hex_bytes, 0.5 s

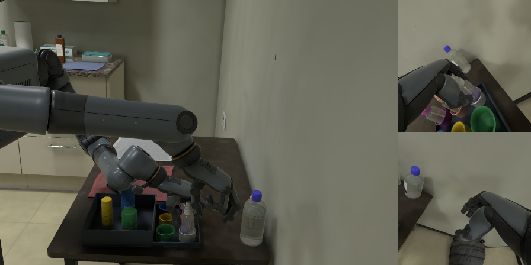R 58 454 720, 0 100 0, 98 0 -17, 44, tips 17 16 124, 26 77 125, 6 77 124, -13 41 66. L 6 596 905, 24 97 -1, -97 24 -5, 29, tips 16 -23 123, 26 -69 125, 6 -67 124, -14 -43 56. Base. Camera 1420, 2 35 94, 100 -6 0

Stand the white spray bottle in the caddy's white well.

8008008008008008008AA8008008008008008008008008008008008007FE80C832800800800DA18038578188067DD8048007E9807800800800800800800
